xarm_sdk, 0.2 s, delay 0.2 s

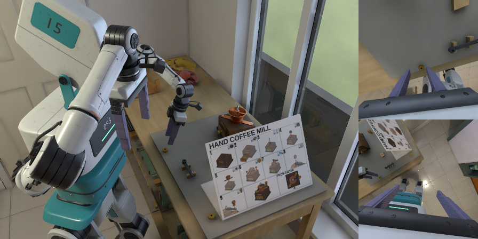R 294 -83 484, 0 0 -100, 0 -100 0, 128. L 226 349 85, -28 -15 -95, 47 -88 0, 54. Base. Camera 615 -675 1001, -25 76 -60, 96 28 -4
right.set_servo_cartesian([293.8, -82.9, 483.6, -180.0, 0.0, 0.0])
right.set_gripper_position(850)
left.set_servo_cartesian([225.7, 349.1, 84.6, -179.9, 18.5, 28.2])
left.set_gripper_position(359)
base.move(0.0, 0.0, 0.0)

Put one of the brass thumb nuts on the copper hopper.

right.set_servo_cartesian([293.7, -82.8, 483.6, -180.0, 0.0, 0.0])
left.set_servo_cartesian([215.6, 332.8, 78.0, -180.2, 19.9, 31.9])
